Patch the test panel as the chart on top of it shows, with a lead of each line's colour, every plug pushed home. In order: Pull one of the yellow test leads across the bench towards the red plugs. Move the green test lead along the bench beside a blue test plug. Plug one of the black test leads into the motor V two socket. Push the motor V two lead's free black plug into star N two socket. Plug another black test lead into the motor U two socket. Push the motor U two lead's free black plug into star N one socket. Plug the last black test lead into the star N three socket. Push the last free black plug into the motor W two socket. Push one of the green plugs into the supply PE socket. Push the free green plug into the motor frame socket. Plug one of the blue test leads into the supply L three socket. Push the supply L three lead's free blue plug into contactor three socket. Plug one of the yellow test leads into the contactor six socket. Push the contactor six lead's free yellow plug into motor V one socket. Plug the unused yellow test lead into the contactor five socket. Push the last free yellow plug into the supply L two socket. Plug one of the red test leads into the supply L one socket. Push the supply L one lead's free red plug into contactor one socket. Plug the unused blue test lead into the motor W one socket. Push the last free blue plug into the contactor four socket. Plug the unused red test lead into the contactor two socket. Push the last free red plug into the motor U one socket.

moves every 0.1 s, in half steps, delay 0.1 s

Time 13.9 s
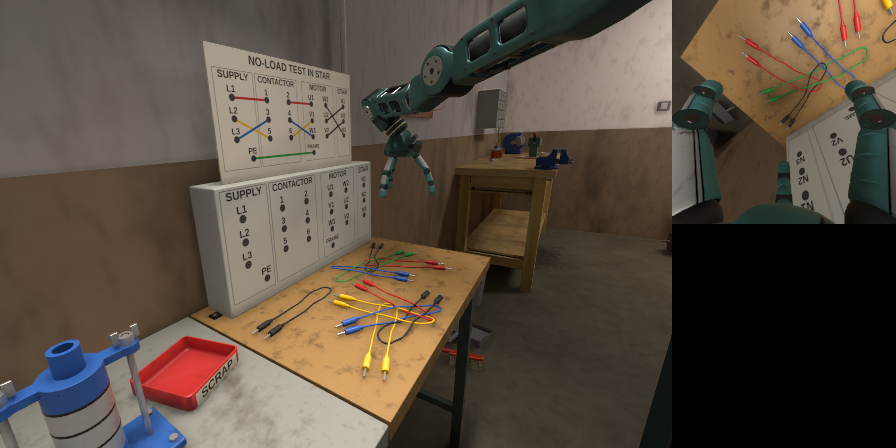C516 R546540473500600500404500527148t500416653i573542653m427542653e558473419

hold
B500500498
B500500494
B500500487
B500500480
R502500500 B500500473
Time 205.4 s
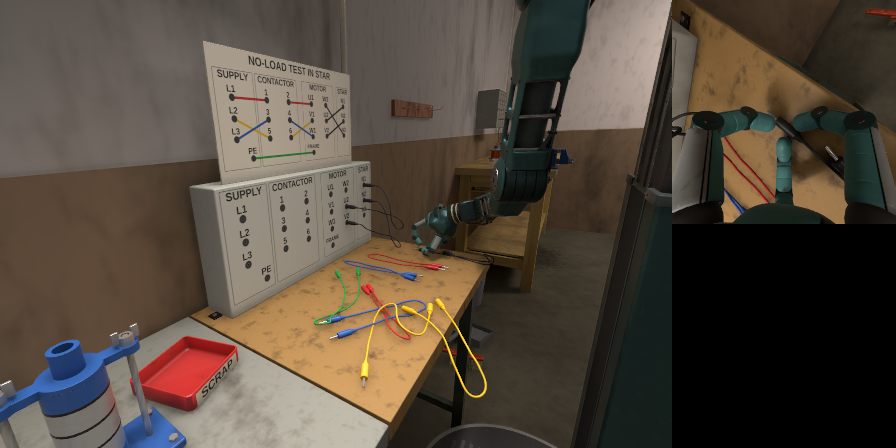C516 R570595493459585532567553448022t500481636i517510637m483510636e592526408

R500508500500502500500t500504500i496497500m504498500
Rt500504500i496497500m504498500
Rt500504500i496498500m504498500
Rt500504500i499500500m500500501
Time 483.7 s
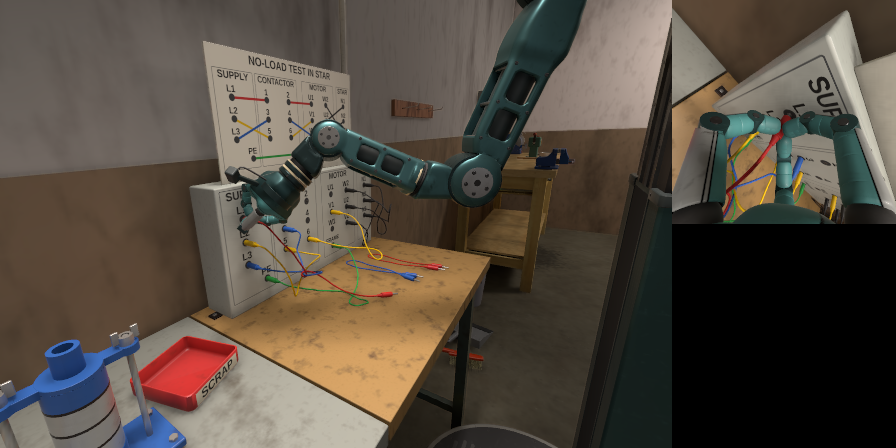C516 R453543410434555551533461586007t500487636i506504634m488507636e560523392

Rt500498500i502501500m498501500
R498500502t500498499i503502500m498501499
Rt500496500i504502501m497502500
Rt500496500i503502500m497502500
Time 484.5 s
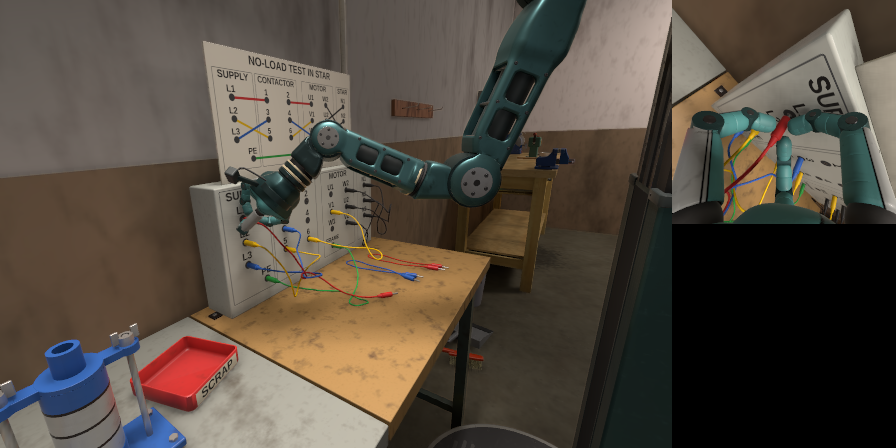C516 R453543411434555551533461586018t500481636i513507635m483510636e560523392

R504502499505498505500i501501501
R509504493511496512500
R518506486518496519500
R523508483521496521500t500505500i496498500m504498500
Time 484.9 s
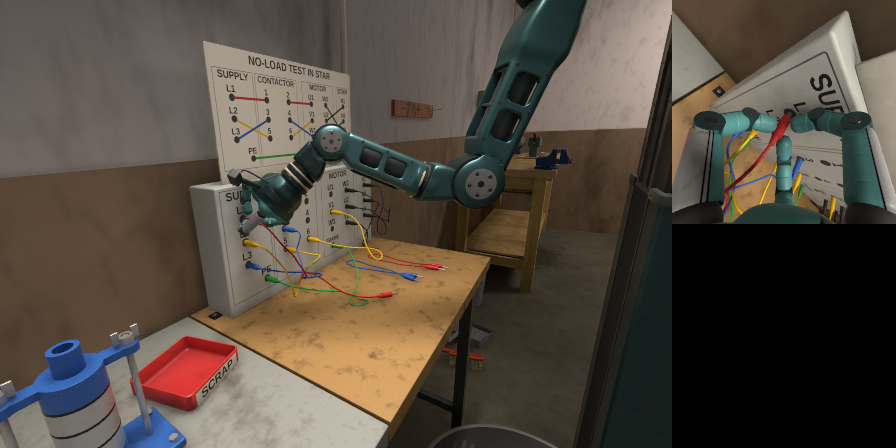C516 R453543410431551552534459585019t500482636i515509636m484509636e563524392

R520506485520494519500
R513504492513496512500m504498500
Rt500504500i496498500m504498500
R500502500500500502500t500504500i496498500m504498500
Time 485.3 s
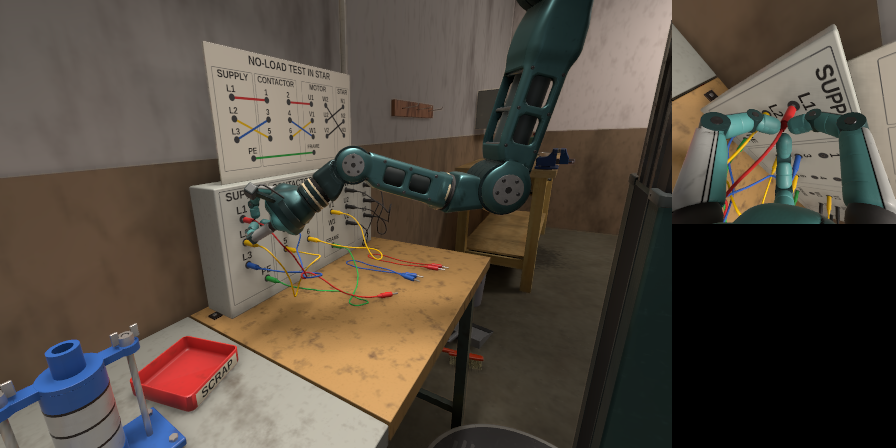C516 R457544407424535555537453580011t500487636i512507636m487507636e572526390

Rt500504500i496498500m504498500
R498500502t500504500i496498500m504498500
R495500505t500504500i496498500m504498500
R489500509t500504500i496498500m505497500
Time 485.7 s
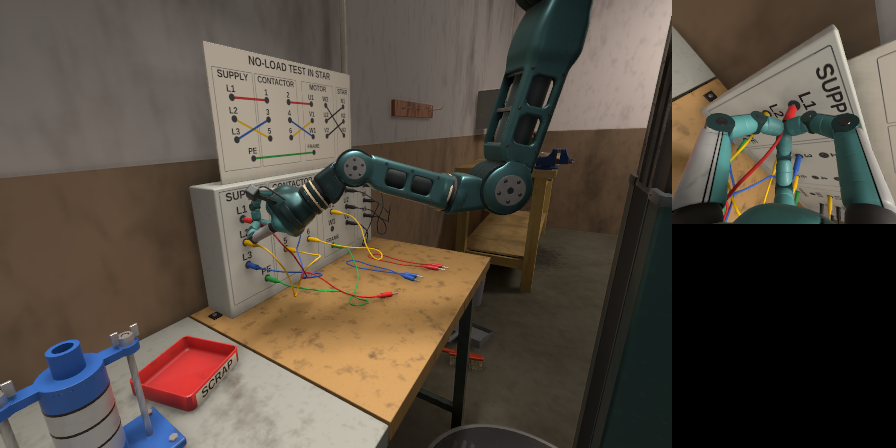C516 R457544407424535555537454580002t500491636i508504636m491505637e573526390

R484498512t500499500i496497500
R480498515i495497499m500500499
R477498517t500504498i494497496m506496495
R475498519t500512493i487492488m515491487
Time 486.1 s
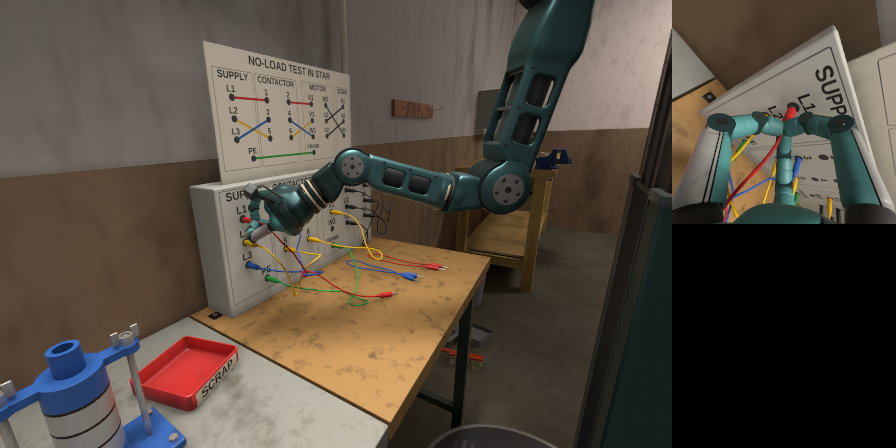C516 R456544408424535555537454581000t500491635i504503636m492505637e571526391

R475500521t500517487i480489479m523487477
R477502519t500517487i479488477m524486476
R482502514i479488478m522487478
Rm522487479
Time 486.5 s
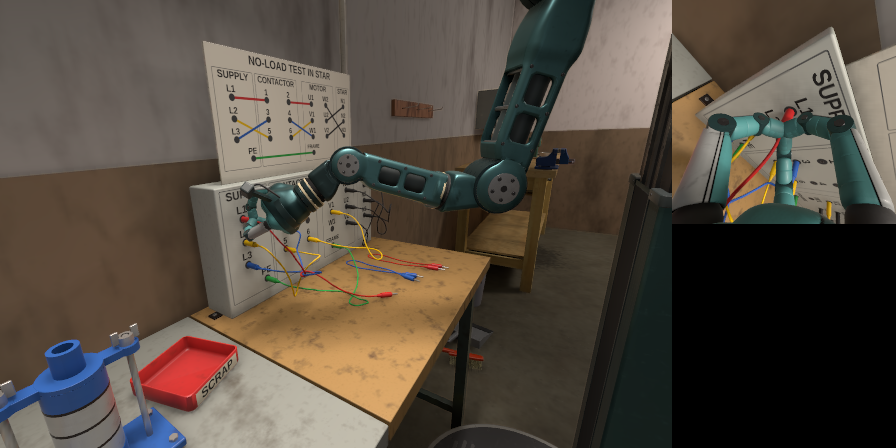C516 R454543409424534555537454581000t500493634i505503635m494504635e569526391

hold
hold
R491504509
R504504499
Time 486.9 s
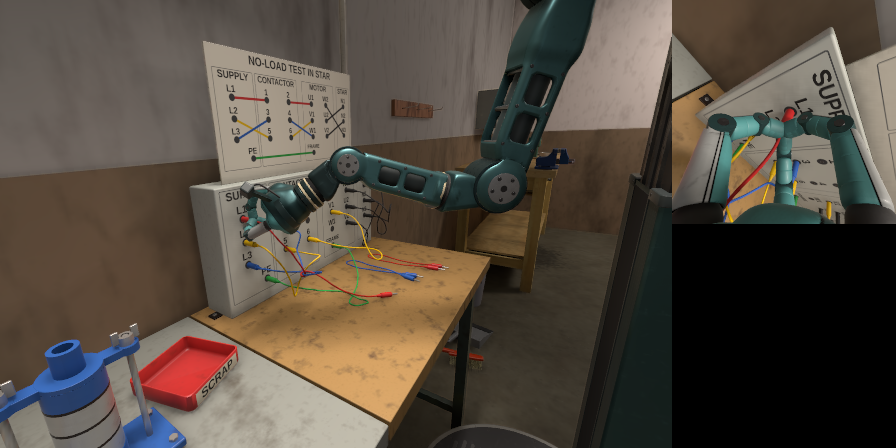C516 R454543409424534555537454581000t500493634i505503635m494504635e569526391

R511506493t500513490i482490482m519489482
R511504493t500502496i495497492m507496492
R511502493t500490502i509505500m493504500
R511502493t500487502i513508501m489507501
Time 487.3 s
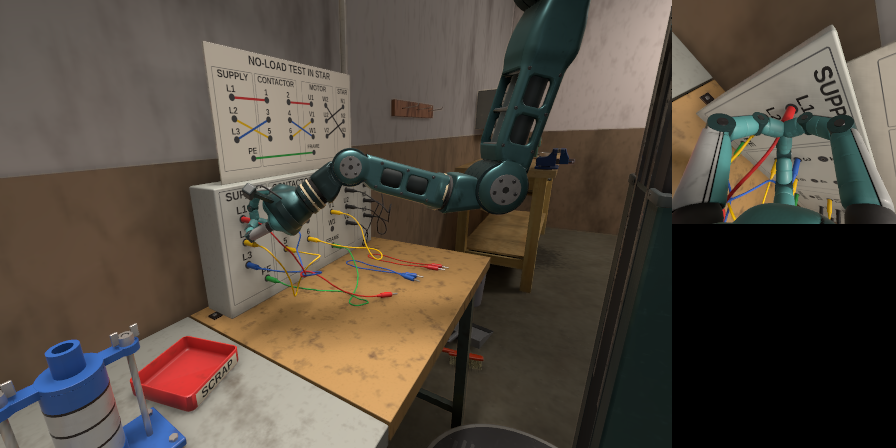C516 R455544409424534555537454580000t500491634i505503635m493504635e571526391

R512502489t500488503i513507502m487507502
R509498491t500493501i508504502m492505502
R511494493t500499500m497502501
R517486490
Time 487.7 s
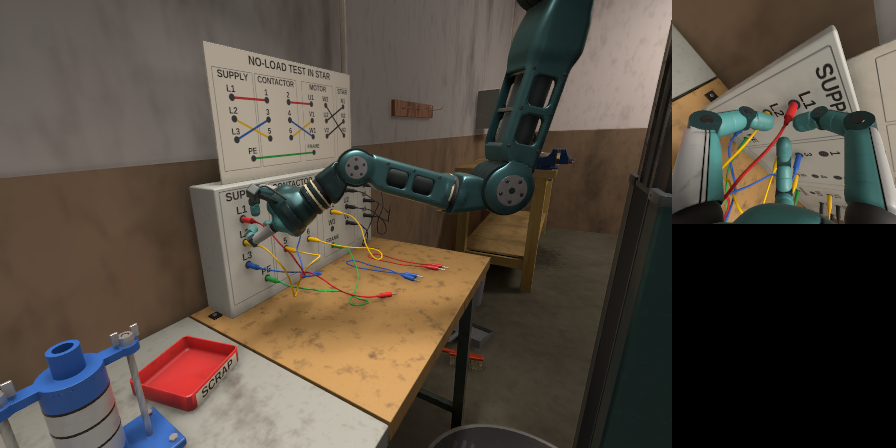C516 R458544407424535555537454580025t500478637i518510637m482511636e573527390

R523474483497500494500m501500500
R529464478488500484500
R532458476483500475500
R534458476479500473500
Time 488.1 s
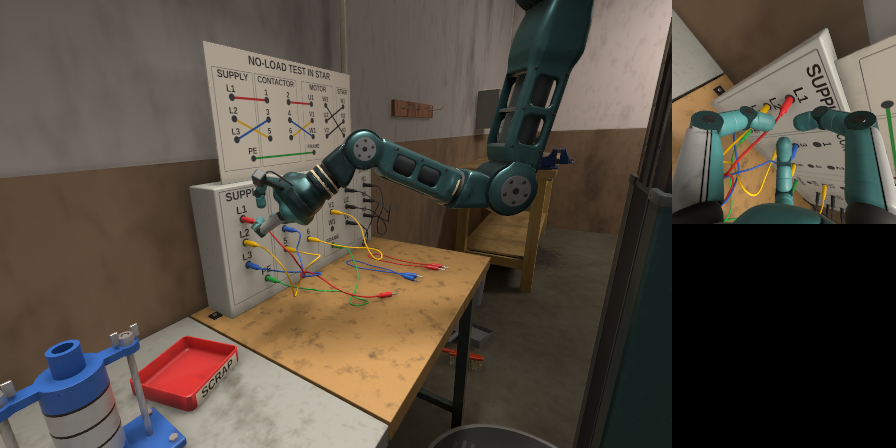C516 R463538403427543553534455583025t500479637i518510637m482510636e574527390

R532458476479500473500
R531460478481500473500
R525470483487500480500
R511484491493502489500
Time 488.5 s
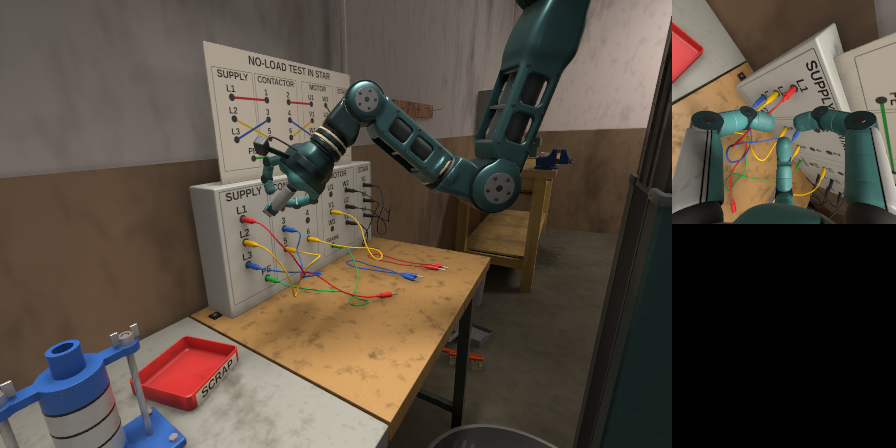C516 R470530398436562546525461588025t500479637i518510637m482510636e567525390

R502496498
hold
hold
hold
R513494496504490503500
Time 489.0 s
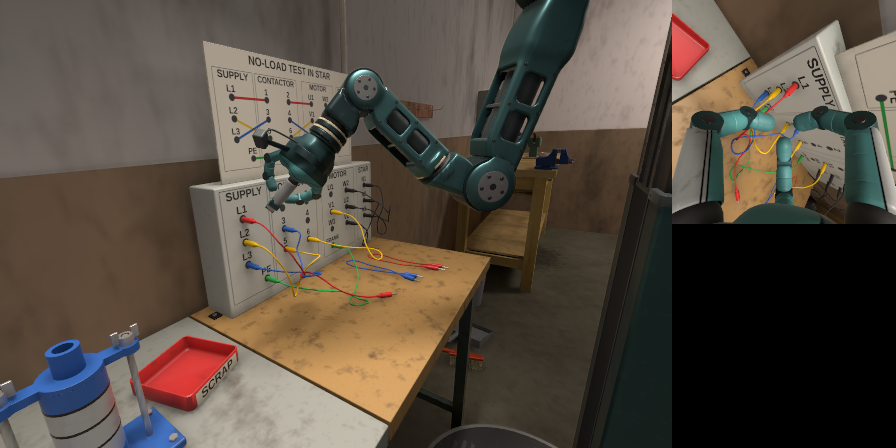C516 R471530397438564545525462589025t500479637i518510637m482510636e564524389

R527490494510476503500
R536496499518458502500
R540506505524446501500
R541518512528440504500
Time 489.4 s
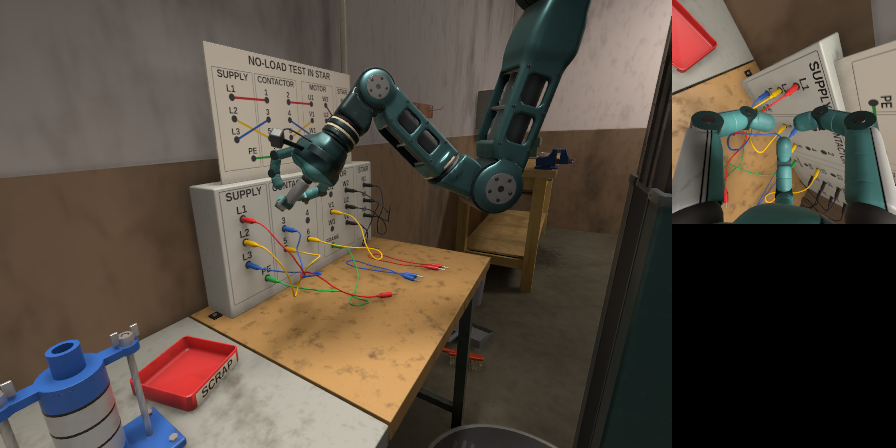C516 R476529397429560537507454589025t500479637i518510637m482510636e572526391

R541526514531438508500
R540532516535440511500
R538532515541444512500
R536532515545448508500
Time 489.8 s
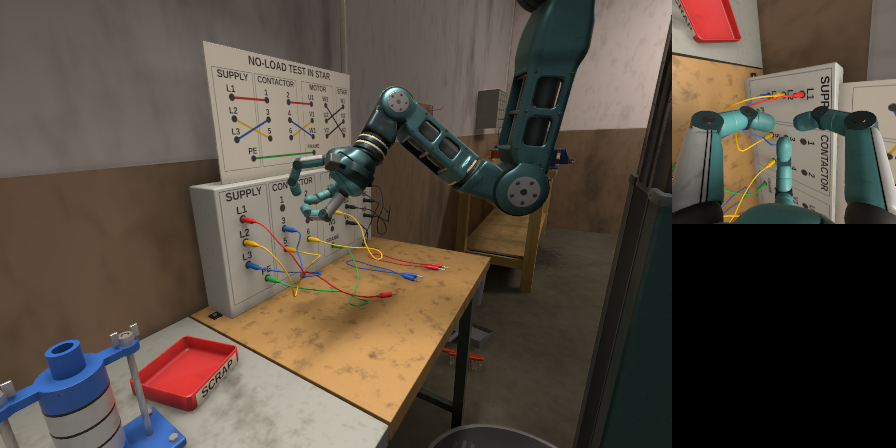C516 R484534399414549515475435572025t500479637i518510637m482510636e586528391

R533532513550450507500
R529530512552452505500
R524528513554454503500
R522524513555456499500
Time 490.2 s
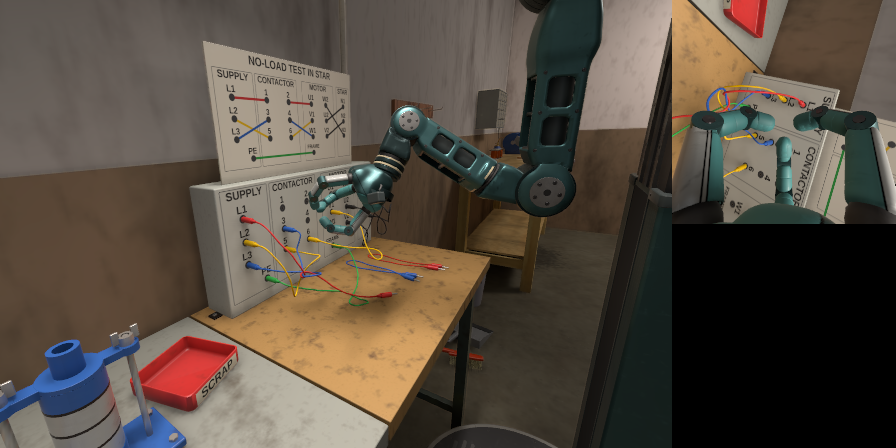C516 R490539401410543501461416539025t500479637i518510637m482510636e592528389

R521522511553456495500
R519520509553454493500
R517520508554454491500
R517520510552454489500
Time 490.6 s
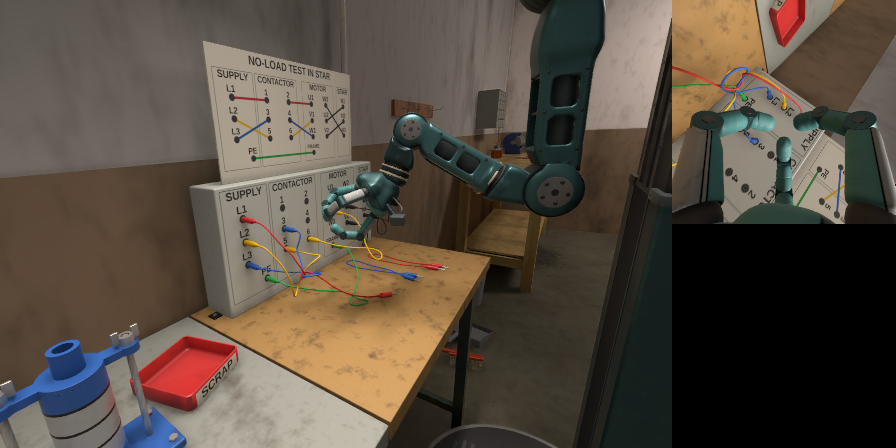C516 R494544403412546489455411491025t500479637i518510637m482510636e594528388

R515520510550454487500
R515522510549452484500
R517522508547452482500
R519522511545452480500
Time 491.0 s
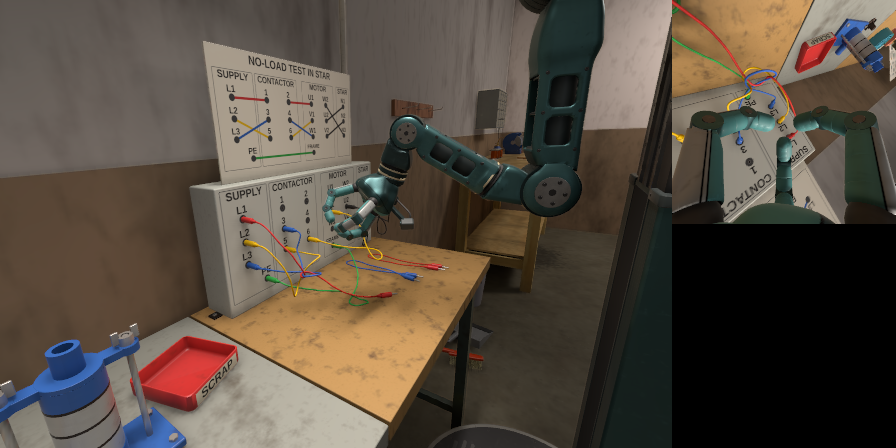C516 R498549405422559480458427447025t500479637i518510637m482510636e593528389

R519524511544450476500
R519526511540450473500
R519528511538450471500
R519528511535448468500
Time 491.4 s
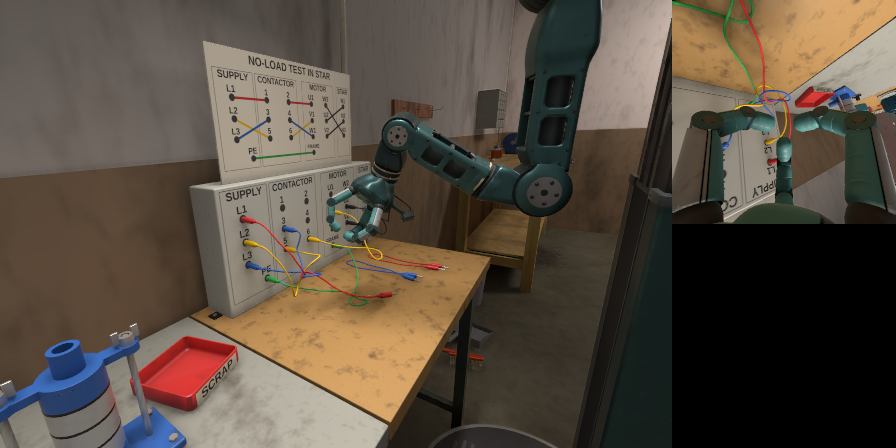C516 R502554407442578476473454415025t500479637i518510637m482510636e590528390

R519530511531448464500
R519532511529450462500
R519532511526450459500
R517532510522448459500
